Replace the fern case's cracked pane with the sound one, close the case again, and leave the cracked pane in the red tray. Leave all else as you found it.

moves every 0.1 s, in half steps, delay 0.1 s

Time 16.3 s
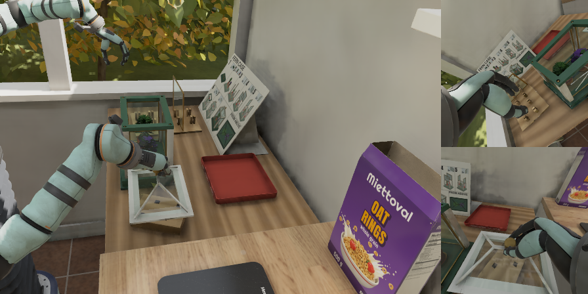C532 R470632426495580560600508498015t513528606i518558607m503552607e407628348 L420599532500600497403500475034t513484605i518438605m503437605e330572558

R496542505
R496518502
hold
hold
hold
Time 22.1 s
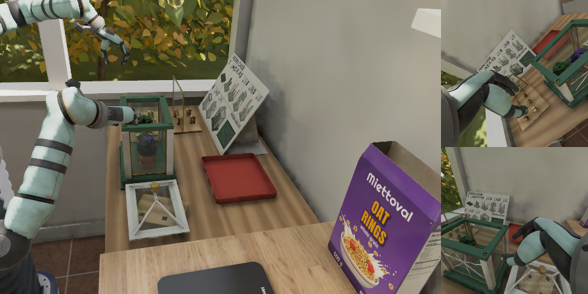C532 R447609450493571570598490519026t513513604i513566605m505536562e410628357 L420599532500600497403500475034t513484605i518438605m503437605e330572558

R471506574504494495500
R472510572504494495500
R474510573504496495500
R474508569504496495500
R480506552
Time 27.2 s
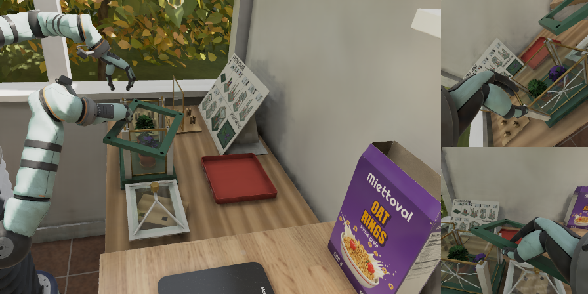C532 R447606443510569572599484502007t517525604i513552605m505538553e406633360 L431610503500600497403499475034t513484605i518438605m503437605e353577548

R517500417498514499500 L521520438
R512498436498510499500 L515516451
R507498458500506500500 L509510466
R502498481 L504504485
R498496496498502499500
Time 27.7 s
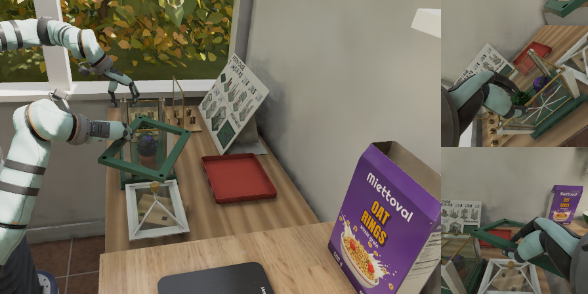C532 R452606423517569571598484492007t515525604i513552605m505538553e400633346 L436616488500600497403499475034t513484605i518438605m503437605e363580540

hold
Rt498527488
hold
hold
R497496500 L496496502
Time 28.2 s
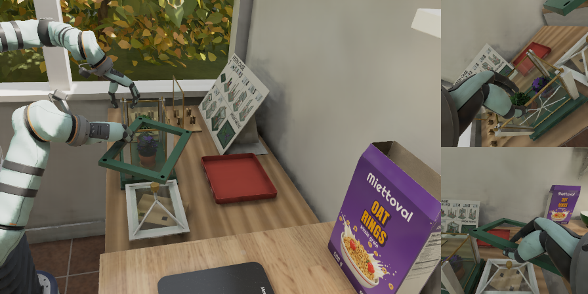C532 R452606422517569570598484491007t514525604i513552605m505538553e400633346 L436616488500600497403500475034t513484605i518438605m503437605e364580539

R496496502 L495496504
hold
hold
hold
Rt504527488i506472485m499497503
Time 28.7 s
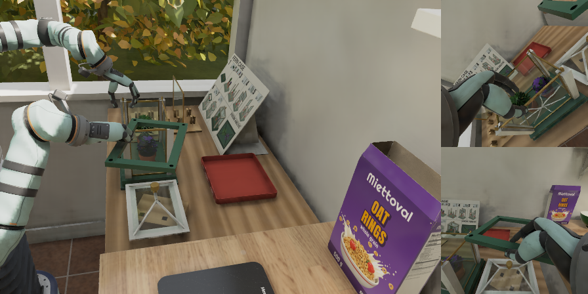C532 R452606423517569570598484491007t510526604i513552605m505538553e400633346 L436616488500600497403500475034t513484605i518438605m503437605e363580540

hold
Rm499497503
Rm500497504
hold
Rm500497504
Rm500497504
hold
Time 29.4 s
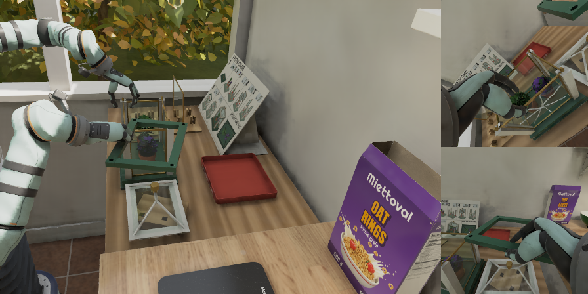C532 R452606423517569570598484492004t510525604i513552605m505532559e400633346 L436616488500600497403500475034t513484605i518438605m503437605e363580540

hold
L496514499t500494500i500505500m500505500
L496532499i500511500m500511500
L497538500501498498500t500494500
L497540500t500495500i500505500m500505500
L497538500t500496500i500502500m500503500
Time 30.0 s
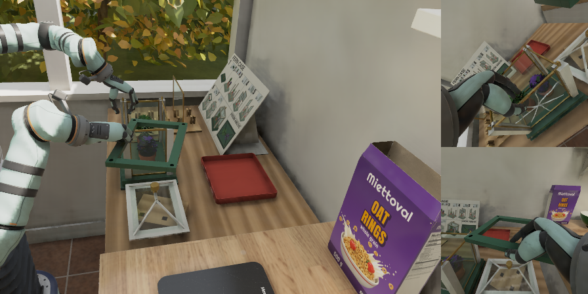C532 R452606423517569570598484492003t510525604i513552605m505530562e400633346 L436622488501600497403500474020t513478605i518446605m503445605e363584540

L498528499t500496500i500501500
L496514499t500498499i500503499
L497502500500500500500t500493498i500506499m500503499
Lt500499500i500500501m500501500
Li500498501m500499500
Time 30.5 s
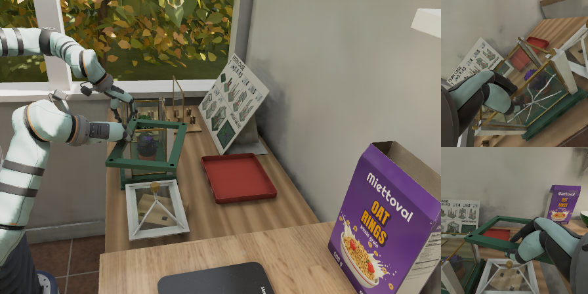C532 R452606423517569570598484492003t510525604i513552605m505530562e400633346 L436629488501600498403500474011t513473604i518450605m503449605e363588539

Lt500497501i500507498m500505500
Lt501492499m500507497
Lt501491499
Lt501491498i499506497m500507496
Lt501489497i499508496m501507496
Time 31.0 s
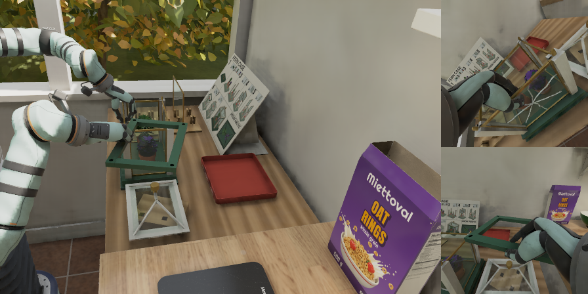C532 R452606423517569570598484492003t510525604i513552605m505530562e400633346 L436629488501600497403500474001t513469604i518455604m503455603e363588539

Lt501487496m501507496
Lt501485494i499508496m501507495
Lt501484494m500507495
Lt500483493
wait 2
L497490500
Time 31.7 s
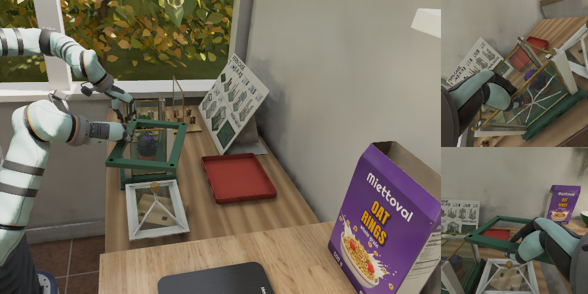C532 R452606423517569570598484492003t510525604i513552605m505530562e400633346 L436630488501600497403500474000t513467604i516456603m504456602e363588539

L497482500
L497474500
L496466499
L496456499
L497446500
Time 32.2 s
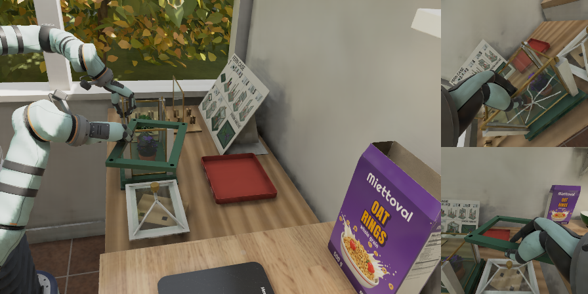C532 R452606423517569570598484492003t510525604i513552605m505530562e400633346 L436624488501600497403500474000t513467604i516456603m504456602e363585539

L497438500
L497430500
L497422500
L497418500
L497412500
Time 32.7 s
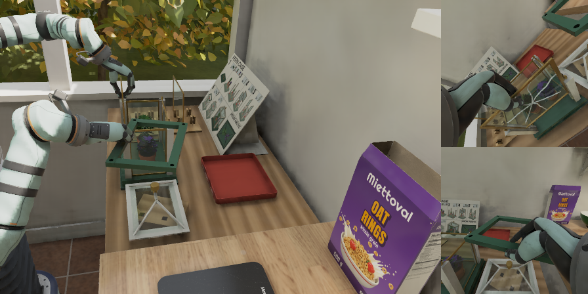C532 R452606423517569570598484492003t510525604i513552605m505530562e400633346 L436606488501600497403500474000t513467604i516456603m504456602e364575539

L496410502
L493414509500496500500
L487424520500494500500
L477438536500490500500
L469454550500484500500
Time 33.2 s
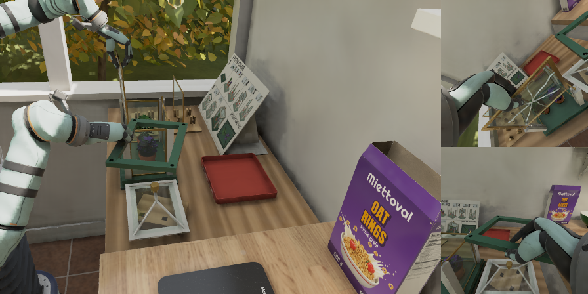C532 R452607422517569570598484492003t510525604i513552605m505530562e400633346 L434584491501600497404500471000t513467604i516456603m504456602e362561538

L461468566500480500500e460486529
L456480577500476500500e452496536
L452490582502474501500e445492536
L452496582502474501500e444494533
L457498575502476501500
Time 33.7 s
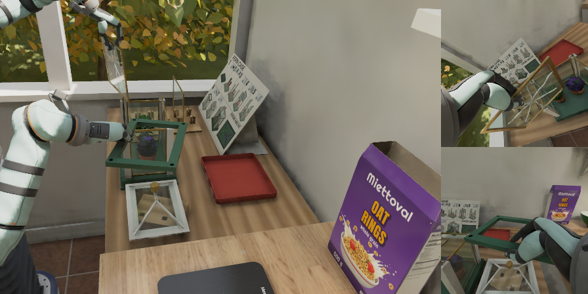C532 R452607423517569570598484492003t510525604i513552605m505530562e400633346 L423579511501600497413500451000t513467604i516456603m504457601e349556546

L461496566500478500500
L467498553500482500500
L477496540502488501500
L485496526502492501500
L489496514
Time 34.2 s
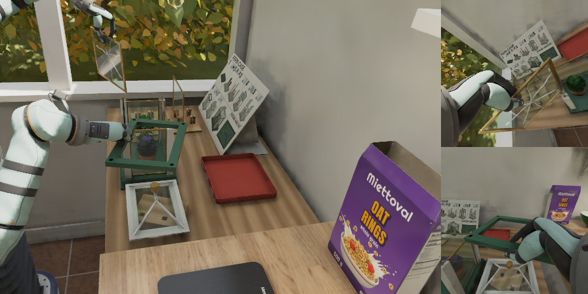C532 R452606423517569570598484492003t510525604i513552605m505530562e400633346 L415579526502600498422500438000t513467604i516456603m504457601e336555553

L494496505500498500500
hold
hold
hold
B503500494
